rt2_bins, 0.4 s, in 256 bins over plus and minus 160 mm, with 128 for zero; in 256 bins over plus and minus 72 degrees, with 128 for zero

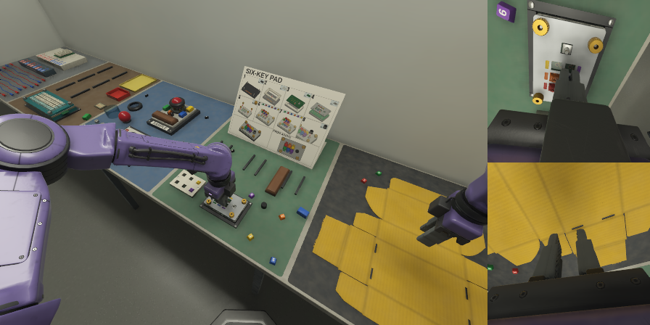R 332 -440 153, 0 0 -100, -77 64 0, 24. L 482 80 41, 1 0 -100, -86 50 -1, 3. Base. Camera 126 2 638, 66 1 -75, 2 -100 0

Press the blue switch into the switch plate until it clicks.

0 128 128 128 128 128 128 190 128 128 126 128 128 128 254 128 128 128
